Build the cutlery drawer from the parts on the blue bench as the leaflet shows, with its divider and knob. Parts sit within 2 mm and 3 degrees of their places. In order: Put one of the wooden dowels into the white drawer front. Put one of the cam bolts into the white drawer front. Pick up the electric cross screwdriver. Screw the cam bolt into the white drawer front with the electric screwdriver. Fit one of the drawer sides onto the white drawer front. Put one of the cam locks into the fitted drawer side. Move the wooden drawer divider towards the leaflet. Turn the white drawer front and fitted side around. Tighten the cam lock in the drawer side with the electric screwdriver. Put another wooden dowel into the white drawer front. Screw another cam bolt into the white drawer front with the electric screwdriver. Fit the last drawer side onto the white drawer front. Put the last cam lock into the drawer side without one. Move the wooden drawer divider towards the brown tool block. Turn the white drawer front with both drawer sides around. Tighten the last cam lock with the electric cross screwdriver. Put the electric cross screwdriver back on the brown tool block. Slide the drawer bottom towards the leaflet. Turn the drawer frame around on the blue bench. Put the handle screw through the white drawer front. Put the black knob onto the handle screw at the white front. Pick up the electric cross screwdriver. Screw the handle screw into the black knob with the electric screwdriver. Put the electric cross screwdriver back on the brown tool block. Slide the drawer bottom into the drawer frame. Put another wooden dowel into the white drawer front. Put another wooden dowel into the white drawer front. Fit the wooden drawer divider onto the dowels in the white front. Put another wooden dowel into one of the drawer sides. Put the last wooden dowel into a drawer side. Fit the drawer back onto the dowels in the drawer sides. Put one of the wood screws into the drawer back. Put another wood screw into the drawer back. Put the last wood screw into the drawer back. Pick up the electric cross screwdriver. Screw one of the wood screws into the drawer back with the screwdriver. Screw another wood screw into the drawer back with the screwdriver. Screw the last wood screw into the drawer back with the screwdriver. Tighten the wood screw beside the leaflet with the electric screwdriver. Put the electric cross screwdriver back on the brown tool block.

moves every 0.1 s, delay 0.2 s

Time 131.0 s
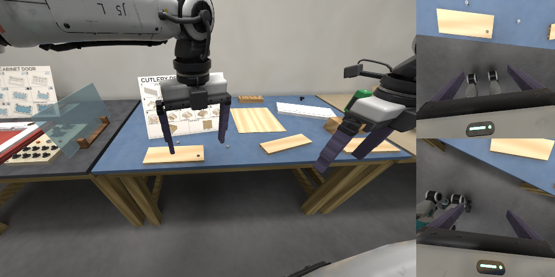C540 R585575308500600500596500529128e632526253 L492570320500600500596500529128e435502271

hold
R500498500 L500498500
R500492500e500492500 L500492500e500492500
R500484500e500483500 L500484500e500483500
R500478500e500479500 L500478500e500478500
R500474500e500480502 L500474500e501478499
R500476500e500481502 L500476500e500479499
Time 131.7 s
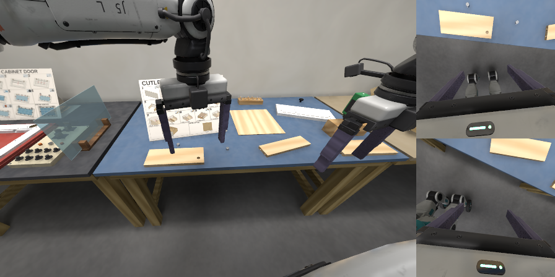C540 R585574308500600500596500529128e632526253 L492569320500600500596500529128e435502271

R500479500e500481501 L500479500e500480500
R500481500e500480500 L500481500e500480500
R500481500e500480500 L500480500e500480500
R500481500e500479500 L500481500e500480500
R500480500e500479500 L500480500e500480500
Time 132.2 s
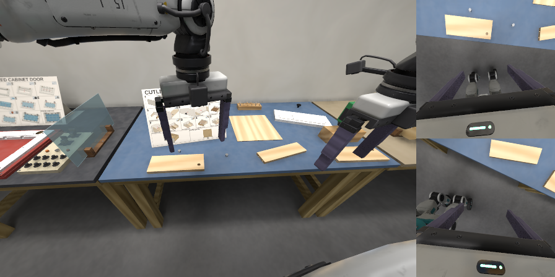C540 R585573308500600500596500529128e632526254 L492568320500600500596500529128e436502271

R500481500e500479499 L500482500e500481500
R500486500e500479498 L500487500e499483501
R500494500e500487498 L500494500e499490501
hold
hold
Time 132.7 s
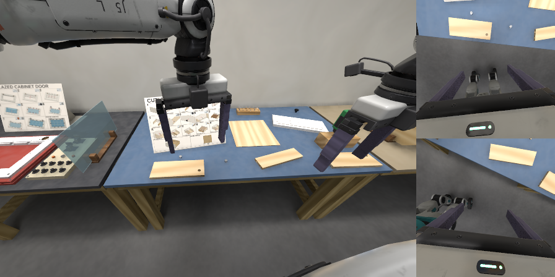C540 R585575308500600500596500529128e632526253 L492570320500600500596500529128e435502271

hold
hold
hold
B504500499
B513500496
B523500492
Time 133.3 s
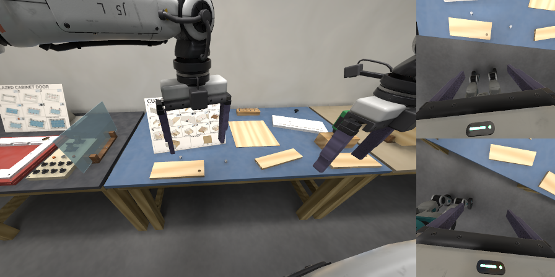C540 R585575308500600500596500529128e632526253 L492570320500600500596500529128e435502271

B532500489
B540499486
B548499483
B554499481
B559499480
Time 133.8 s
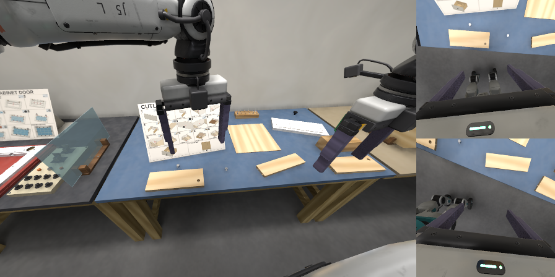C540 R585575308500600500596500529128e632526253 L492569320500600500596500529128e435502271

R500500500 B563499478
B566499477
B568498477
B568498477
B566499477
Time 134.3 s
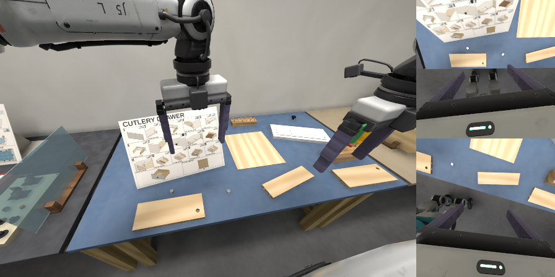C540 R585575308500600500596500529128e632525253 L492570320500600500596500529128e435502271

B563499478
B559499480
B553499481
R500500500 B546499483
B539499486
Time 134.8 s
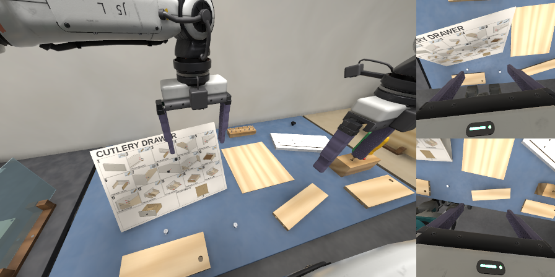C540 R585575308500600500596500529128e632525252 L492570320500600500596500529128e436502270

B531500490
B522500493
B512500496
hold
hold
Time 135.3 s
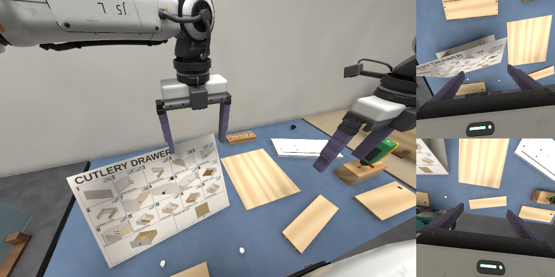C540 R585575308500600500596500529128e632525252 L492570320500600500596500529128e436502270

hold
hold
hold
hold
hold
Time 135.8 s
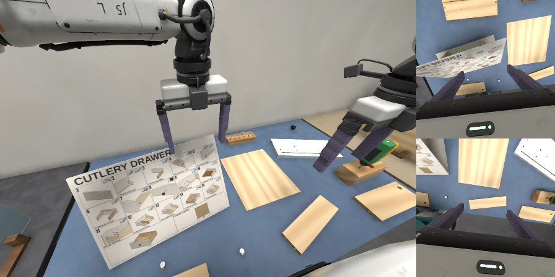C540 R585575308500600500596500529128e632526253 L492570320500600500596500529128e435502271

R500500501
R499502505501501501500
R497506513502503504500e501508504
R495510523503506506500e501514510
R493516534503508508500e500518516
R490522543504510510500e498522521
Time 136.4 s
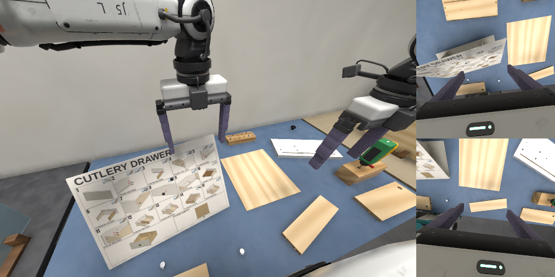C540 R583577314495600503597505525128e632529255 L492570320500600500596500529128e435502271

R488527552505512510500e497527524
R486532559506513510500
R483539563506513509500e490530532
R480545566506513506500e484529536
R478548567507512503500e479524538
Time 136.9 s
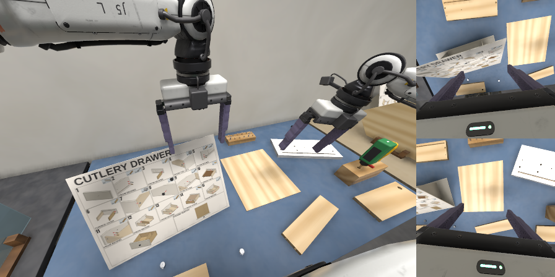C540 R578591339479597512598520506128e630541267 L492570320500600500596500529128e435502271

R475548566508511500500e474521539
R474546563510508498500e470517539
R473542560511505495500e467514536
R473535557512503493500e464509535
R474527553514501491500e464503532
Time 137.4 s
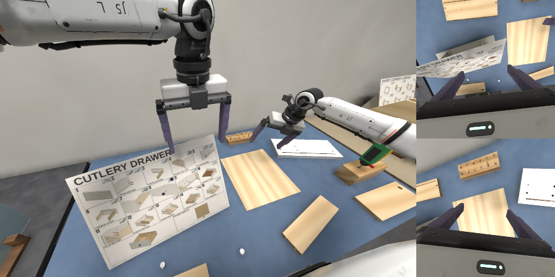C540 R563619378482594529597521491128e613556293 L492569320500600500596500529128e435502271

R476517549515500490500e465501527
R478508544514498491500e467498523
R480501538513497492500e472496517
R484496532512496493500e477495514
R487495524510497494500e482496510
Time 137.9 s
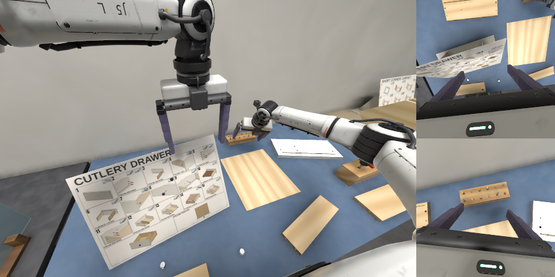C540 R551628403496586550600506496128e594556307 L492570320500600500596500529128e435502271

R492495516507498496500e488499506
R496497508e494499503
hold
hold
hold
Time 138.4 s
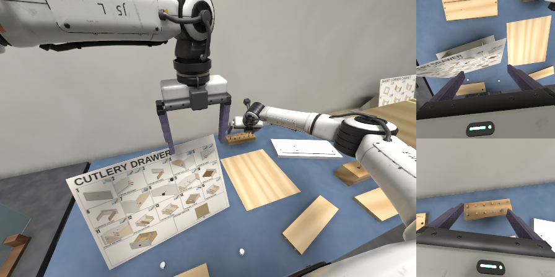C540 R547626411500581558600500500128e588555311 L492570320500600500596500529128e435502271

R500500500501499499460
R500500500501499499460
R500500500500500500460
R500499500500500500460
R499499500500500500460
R500500500500500500460
